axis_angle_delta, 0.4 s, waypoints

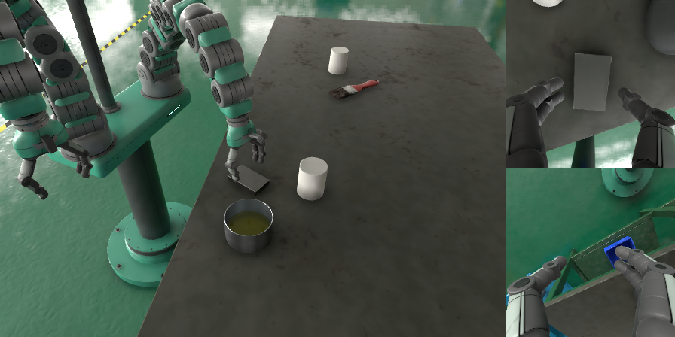R 379 -529 198, 0 1 -100, 25 97 1, 71, tips 0 -44 145, 12 44 147, -12 44 147. L 647 -182 58, 15 -1 -99, -24 -97 -3, 80, tips 0 49 146, 12 -48 147, -12 -48 147. Camera 975 -843 707, -32 68 -66, 91 42 0

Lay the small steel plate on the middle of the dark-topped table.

right position: 0.0 0.1 0.0; gripper: 7.1; thumb: 0.0 0.0 0.0; index: 0.0 0.0 0.0; middle: 0.0 0.0 0.0
left position: 0.0 0.0 -3.0; rotation: -0.01 0.00 -1.00 0.5; gripper: 7.1; thumb: 0.0 -0.5 0.0; index: 0.0 0.3 0.0; middle: 0.0 0.3 0.0
